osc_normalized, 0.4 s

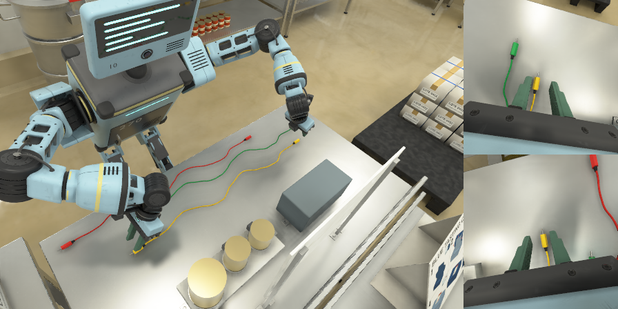R 515 -272 922, -1 -46 -89, -100 -1 1, 32. L 519 497 928, 1 47 -88, 100 -1 0, 32. Base. Camera 927 -357 1767, -44 48 -76, 66 75 9

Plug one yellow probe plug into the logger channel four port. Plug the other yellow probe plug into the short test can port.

[-0.003, 0.004, -0.014, -0.012, -0.007, -0.017, 0.42, -0.002, 0.002, -0.014, 0.010, 0.002, 0.017, 0.42, 0.000, 0.000, 0.000]
